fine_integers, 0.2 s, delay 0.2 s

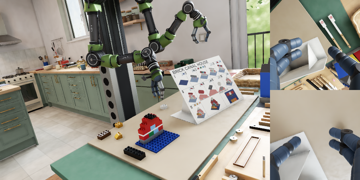R 384 -150 137, -1 0 -100, -88 48 1, 50, tips 0 -34 146, 12 33 146, -12 32 146. L 438 319 377, 0 0 -100, 69 72 0, 46, tips 0 32 146, 12 -30 146, -12 -31 147. Base. Camera 1052 -981 467, -69 67 -25, 72 67 -17
38355,-14963,13710,15969,-27005,-88,4962,0,-3411,14553,1152,3275,14648,-1151,3245,14626,43847,31923,37726,-11751,-29111,10,4553,0,3203,14569,1151,-3038,14635,-1152,-3083,14666,0,0,0

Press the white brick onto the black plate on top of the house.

33890,-5963,10804,21612,-22764,36,3626,0,-2435,14316,1151,2579,14528,-1151,2531,14506,43908,31914,37705,-11752,-29112,14,4552,0,3196,14574,1151,-3038,14627,-1152,-3111,14661,0,-1,1
